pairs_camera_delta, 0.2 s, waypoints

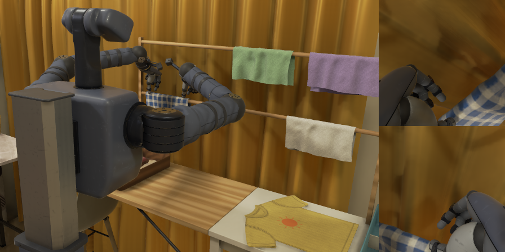R -12 -142 1647, -27 66 70, 54 -50 68, 9, tips 16 30 124, 16 65 126, 6 43 74, -10 40 66, -22 39 60. L -172 -171 1743, -14 85 51, -55 36 -75, 16, tips 15 -25 124, 16 -68 125, 6 -44 75, -10 -40 66, -21 -39 59. Base. Camera 680, 4 -96 -28

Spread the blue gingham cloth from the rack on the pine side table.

R: position x=+0 y=+4 z=+1 rotation rx=-1.4 ry=-0.2 rz=+0.7 grip=+4 thumb thumb_x=-1 thumb_y=-4 thumb_z=+1 index index_x=-1 index_y=+1 index_z=+0 middle middle_x=+0 middle_y=+1 middle_z=-1 ring ring_x=+0 ring_y=+0 ring_z=+0 little little_x=+0 little_y=+0 little_z=+0 | L: position x=+0 y=+3 z=+2 rotation rx=-0.1 ry=+0.0 rz=+0.0 grip=+1 thumb thumb_x=+0 thumb_y=-1 thumb_z=-1 index index_x=+0 index_y=+0 index_z=+0 middle middle_x=+0 middle_y=+0 middle_z=+0 ring ring_x=+0 ring_y=+0 ring_z=+0 little little_x=+0 little_y=+0 little_z=+0 | base forward=+0 left=+0 turn_left=+0.0
